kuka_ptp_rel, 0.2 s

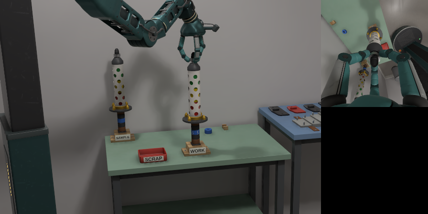R joints -34 51 67 -8 -79 -168, 590 325 394, 0 0 -100, -93 -36 0, 26, tips 0 -21 152, 19 11 152, -18 10 151. Torso joints 803. Base. Camera -251 -1392 721, 36 90 -26, 92 -38 -4

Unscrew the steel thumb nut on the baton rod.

PTP_REL {A1 -0.82, A2 0.25, A3 -0.64, A4 -4.39, A5 -0.61, A6 5.97}
GRIP(28.6)
SET_thumb({thumb_x 0.0, thumb_y -2.0, thumb_z 0.2})
SET_index({index_x 1.2, index_y 1.7, index_z 0.5})
SET_middle({middle_x -1.6, middle_y 1.6, middle_z 0.4})
